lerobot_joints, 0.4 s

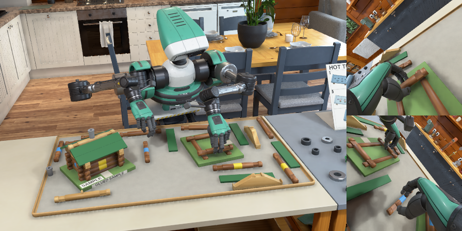R joints 133 92 -93 130 86 -74 28, 480 -302 907, 0 -1 -100, 98 20 -1, 32, tips 15 23 125, 23 70 126, 6 70 125, -10 40 66, -22 39 60. L joints 108 5 -78 69 53 -81 57, 670 -81 867, 0 0 -100, -100 9 0, 15, tips 16 -31 124, 24 -61 125, 6 -61 125, -10 -43 56, -22 -42 51. Torso joints 103. Base. Camera 1822 -694 1627, -85 32 -42, 37 93 -4
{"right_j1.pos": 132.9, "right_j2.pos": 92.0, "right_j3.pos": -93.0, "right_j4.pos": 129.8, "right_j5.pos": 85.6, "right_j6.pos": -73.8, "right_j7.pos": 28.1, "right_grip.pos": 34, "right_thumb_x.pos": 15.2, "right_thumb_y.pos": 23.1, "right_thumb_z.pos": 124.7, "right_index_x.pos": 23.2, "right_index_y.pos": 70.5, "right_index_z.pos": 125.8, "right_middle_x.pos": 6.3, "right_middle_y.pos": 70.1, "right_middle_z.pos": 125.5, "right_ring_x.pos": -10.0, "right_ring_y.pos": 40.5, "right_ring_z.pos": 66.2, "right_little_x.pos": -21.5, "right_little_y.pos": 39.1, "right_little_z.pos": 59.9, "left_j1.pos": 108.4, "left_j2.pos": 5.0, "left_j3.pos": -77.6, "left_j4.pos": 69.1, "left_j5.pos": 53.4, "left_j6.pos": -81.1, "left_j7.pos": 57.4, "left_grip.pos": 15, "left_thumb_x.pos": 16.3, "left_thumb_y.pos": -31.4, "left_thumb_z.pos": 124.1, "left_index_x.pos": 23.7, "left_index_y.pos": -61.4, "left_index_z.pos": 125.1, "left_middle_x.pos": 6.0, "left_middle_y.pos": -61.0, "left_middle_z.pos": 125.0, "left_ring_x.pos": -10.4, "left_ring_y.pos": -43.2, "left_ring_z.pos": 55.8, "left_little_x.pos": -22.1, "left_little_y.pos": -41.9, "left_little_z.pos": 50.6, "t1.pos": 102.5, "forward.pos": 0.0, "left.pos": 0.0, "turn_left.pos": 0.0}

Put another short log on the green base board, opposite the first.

{"right_j1.pos": 132.9, "right_j2.pos": 91.9, "right_j3.pos": -93.0, "right_j4.pos": 129.8, "right_j5.pos": 85.6, "right_j6.pos": -73.8, "right_j7.pos": 28.0, "right_grip.pos": 33, "right_thumb_x.pos": 15.0, "right_thumb_y.pos": 23.2, "right_thumb_z.pos": 124.7, "right_index_x.pos": 23.2, "right_index_y.pos": 70.4, "right_index_z.pos": 125.8, "right_middle_x.pos": 6.3, "right_middle_y.pos": 70.8, "right_middle_z.pos": 125.5, "right_ring_x.pos": -10.1, "right_ring_y.pos": 40.3, "right_ring_z.pos": 65.6, "right_little_x.pos": -21.3, "right_little_y.pos": 39.1, "right_little_z.pos": 59.9, "left_j1.pos": 107.5, "left_j2.pos": 5.2, "left_j3.pos": -78.0, "left_j4.pos": 69.5, "left_j5.pos": 52.7, "left_j6.pos": -80.5, "left_j7.pos": 57.9, "left_grip.pos": 0, "left_thumb_x.pos": 18.2, "left_thumb_y.pos": -48.6, "left_thumb_z.pos": 118.8, "left_index_x.pos": 22.0, "left_index_y.pos": -53.2, "left_index_z.pos": 122.6, "left_middle_x.pos": 5.6, "left_middle_y.pos": -52.9, "left_middle_z.pos": 121.8, "left_ring_x.pos": -10.8, "left_ring_y.pos": -42.8, "left_ring_z.pos": 55.5, "left_little_x.pos": -21.4, "left_little_y.pos": -41.1, "left_little_z.pos": 51.3, "t1.pos": 102.5, "forward.pos": -0.1, "left.pos": 0.0, "turn_left.pos": 0.0}
